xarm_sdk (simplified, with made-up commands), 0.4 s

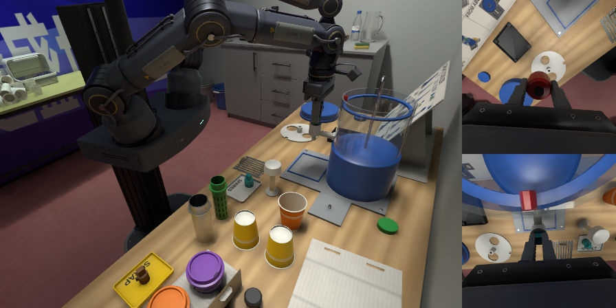R 590 47 193, 0 0 -100, -25 -97 0, 11. L 576 272 251, 1 1 -100, -89 -46 -1, 43. Base. Camera 632 -691 543, -35 76 -55, 93 37 -7
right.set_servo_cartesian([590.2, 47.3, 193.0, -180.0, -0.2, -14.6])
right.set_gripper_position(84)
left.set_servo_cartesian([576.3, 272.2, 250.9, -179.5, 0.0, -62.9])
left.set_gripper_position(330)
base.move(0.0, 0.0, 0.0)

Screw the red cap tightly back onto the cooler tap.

right.set_servo_cartesian([590.7, 47.2, 190.4, -180.0, -0.2, -14.5])
right.set_gripper_position(0)
left.set_servo_cartesian([576.3, 272.2, 251.0, -179.4, 0.1, -62.9])
left.set_gripper_position(263)
base.move(-0.2, 0.0, 0.0)
